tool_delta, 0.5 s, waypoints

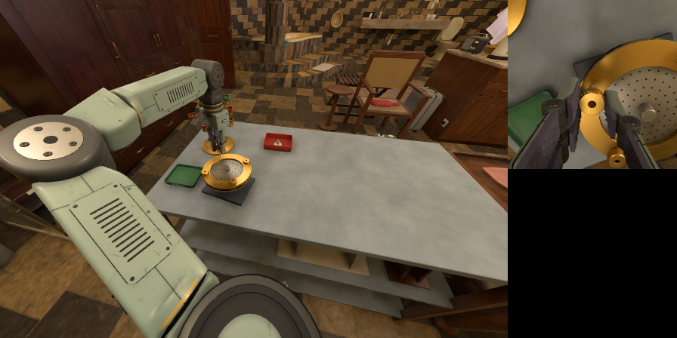R -128 381 515, 0 100 -1, 76 0 -65, 23. Base. Head -3 44. Camera 525, 0 69 72, 100 0 0

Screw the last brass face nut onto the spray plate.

R500500518500501501478 B500500500 E500500
